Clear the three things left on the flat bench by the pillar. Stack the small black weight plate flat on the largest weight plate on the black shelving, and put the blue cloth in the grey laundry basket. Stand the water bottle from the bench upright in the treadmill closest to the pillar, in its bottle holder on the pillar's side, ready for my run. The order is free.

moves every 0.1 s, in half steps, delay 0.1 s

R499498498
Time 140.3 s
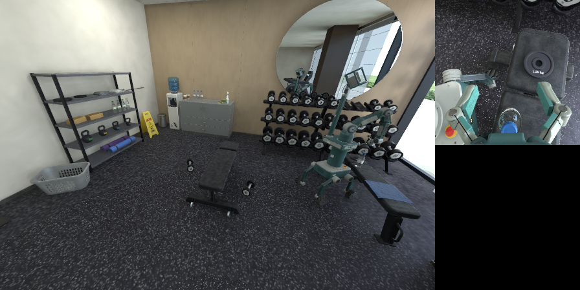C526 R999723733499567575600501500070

R504502505497496500500
R513508512495492497500
R526520522489484496500
R537530532486478496500
R546534540483474496500
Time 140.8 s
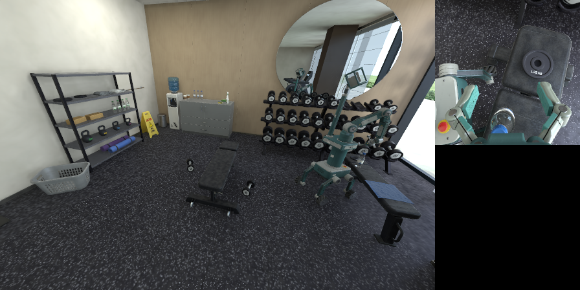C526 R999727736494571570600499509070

R548536541481472493500
R546538540481472493500
R545540538481472493500
R541540533479472491500
R536542530479474491500
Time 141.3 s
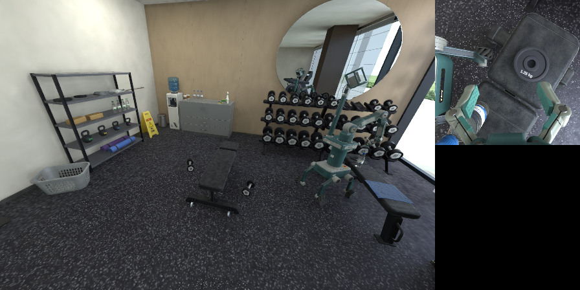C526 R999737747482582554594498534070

R532544528481474490500
R526544525481474487500
R521544522481474487500
R517544520481472487500
R511546517482474484500
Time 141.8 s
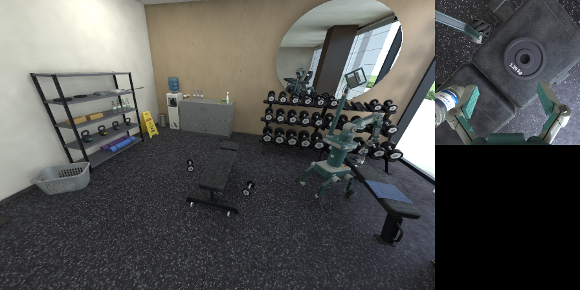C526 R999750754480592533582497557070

R507546512483474483500
R502548509483474483500
R501548507483476483497
R501550507483476483500
R500552506482474481500
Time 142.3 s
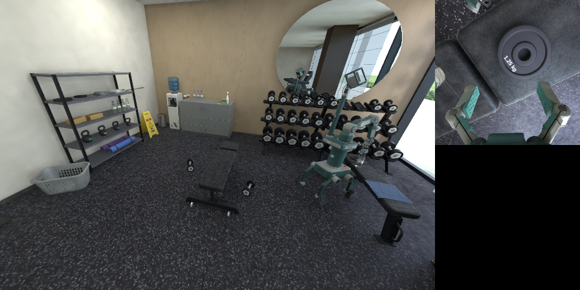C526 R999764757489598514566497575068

R498556507484478484500
R500560506487482488500
R498564501492486491500
R498564501495492494500
R499556498
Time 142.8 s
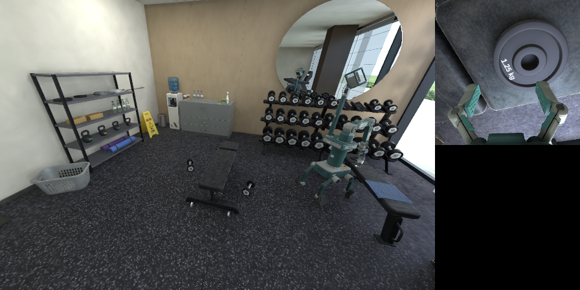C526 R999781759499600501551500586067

R499544498
R500524497
R500508500
hold
hold
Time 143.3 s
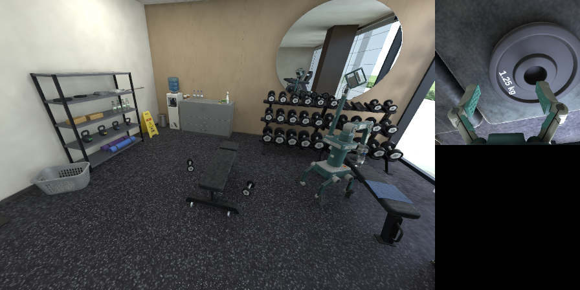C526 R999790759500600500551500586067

hold
hold
hold
R497494497
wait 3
R499500498
R499504498
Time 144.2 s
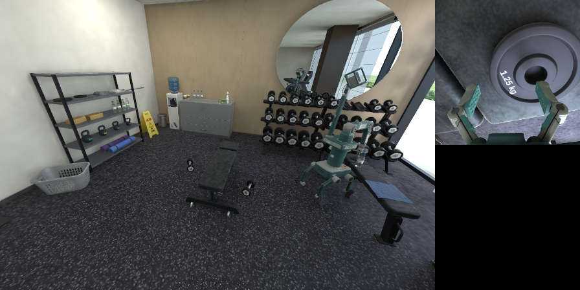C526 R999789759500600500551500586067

R499508498
R497508497
R497508497
R499508498
R500508500
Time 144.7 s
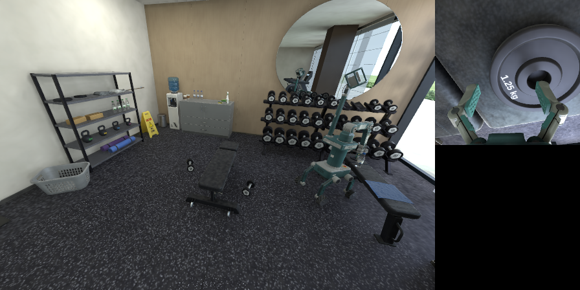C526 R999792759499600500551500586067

R500508500
R499508498
R499508498
R499508498
R499508498
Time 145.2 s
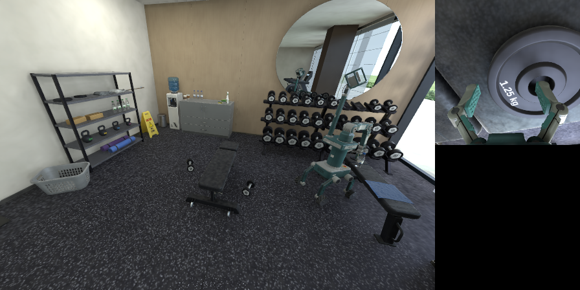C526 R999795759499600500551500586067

R499508498
R499508498
R500508500
R502508499
R499508498
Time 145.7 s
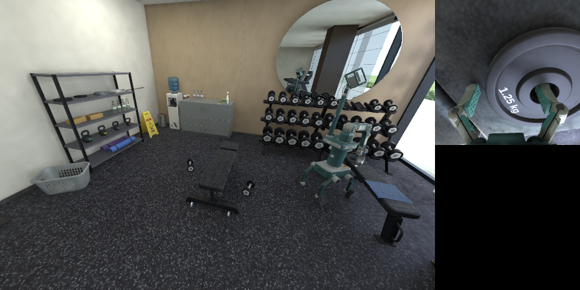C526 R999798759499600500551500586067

R499510498
R499496498
hold
hold
hold
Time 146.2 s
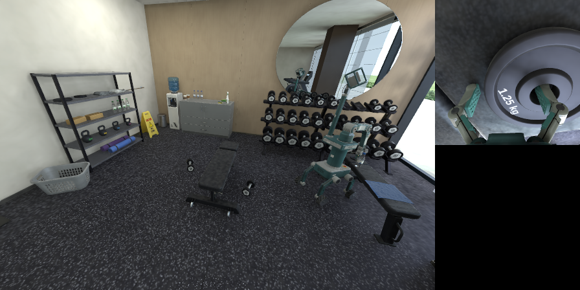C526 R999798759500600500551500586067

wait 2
R499496498500500500490
R499494498500500500486
R499492498
R496496495
R496500495500500500460
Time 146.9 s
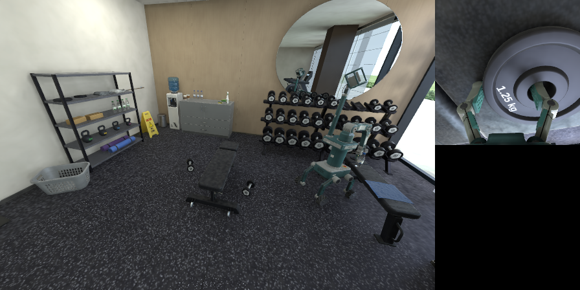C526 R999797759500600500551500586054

R497500497500500500460
R497500497498500501460
R497500497498500501490
R497500497498500501490
R497500497498500501490
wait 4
R497492497
R497484497
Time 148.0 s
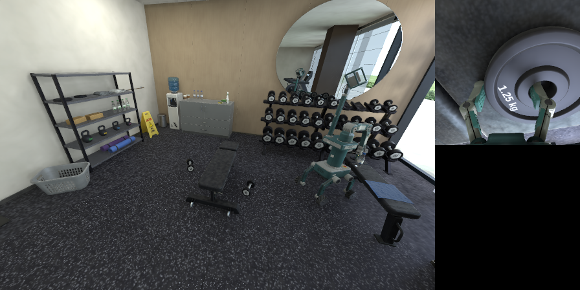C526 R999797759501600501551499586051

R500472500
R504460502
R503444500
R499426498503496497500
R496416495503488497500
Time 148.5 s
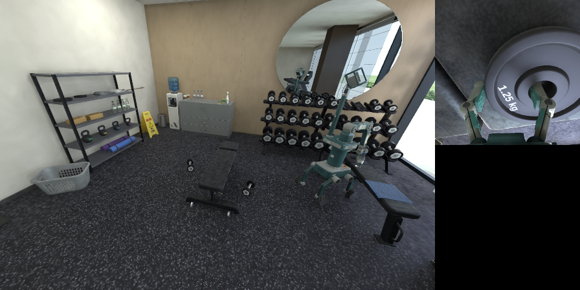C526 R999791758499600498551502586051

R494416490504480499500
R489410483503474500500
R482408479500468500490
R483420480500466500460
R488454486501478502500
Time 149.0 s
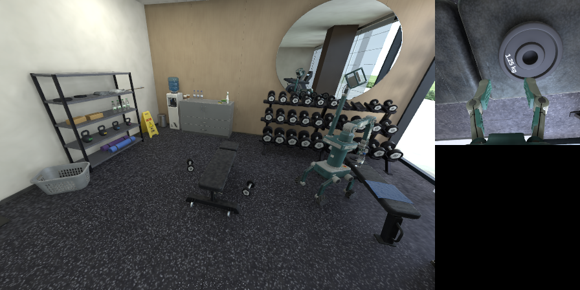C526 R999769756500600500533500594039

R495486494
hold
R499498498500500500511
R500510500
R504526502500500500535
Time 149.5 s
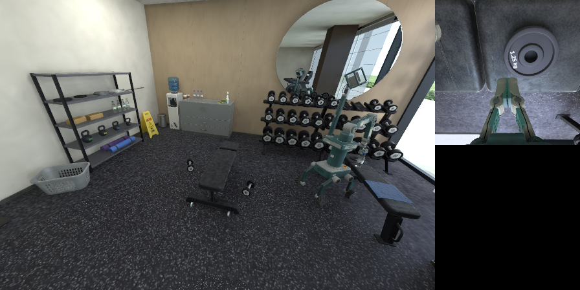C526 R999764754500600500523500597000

R508550504
R511568507500500500537
R511576507
R511574507502500499522
R509558505
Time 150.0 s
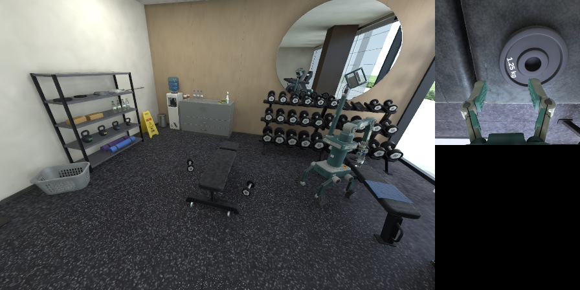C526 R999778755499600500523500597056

R505538503
R504518502
hold
hold
hold
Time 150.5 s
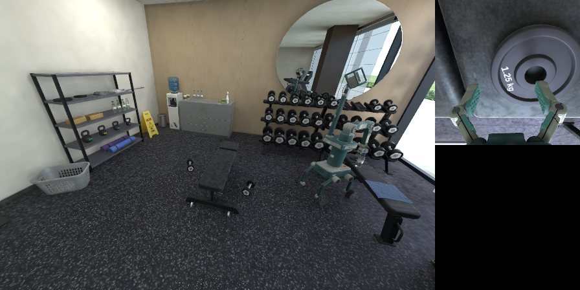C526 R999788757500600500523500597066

R499498498
R499504498
R502508499
R502508499
R502506499
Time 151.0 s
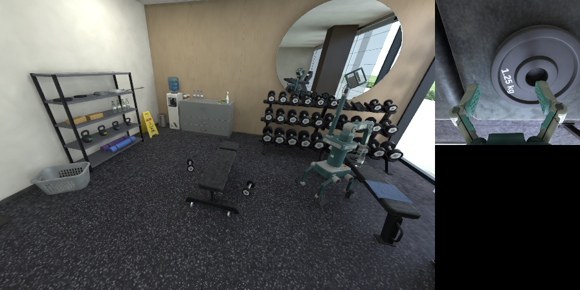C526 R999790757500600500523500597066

R500508497
R500510497
R500510500
R500508500
R500508500
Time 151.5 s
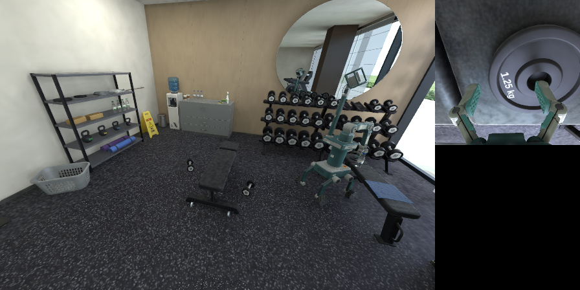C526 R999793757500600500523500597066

R500508497
R499508498
R499508498
R500508500
R499508498
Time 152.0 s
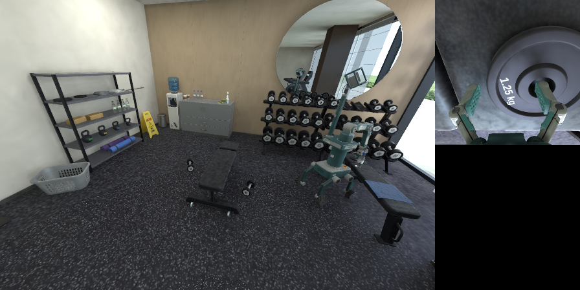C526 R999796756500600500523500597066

R499508498
R500508500
R500508500
R499508498
R499510498
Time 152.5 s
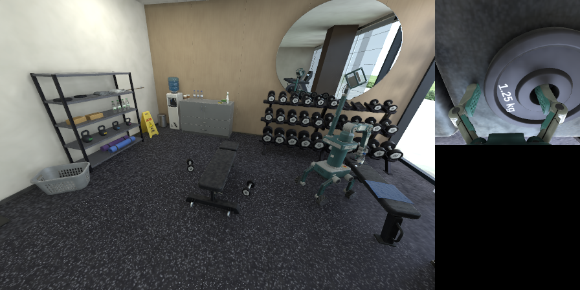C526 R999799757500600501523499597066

R499496498
hold
hold
hold
hold
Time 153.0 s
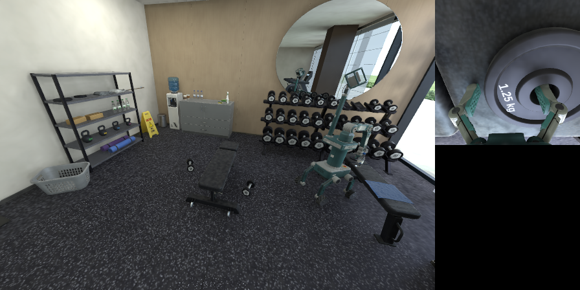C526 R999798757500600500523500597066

hold
R499496498500500500491
R499494498500500500487
R499492498
hold
R499500498500500500460
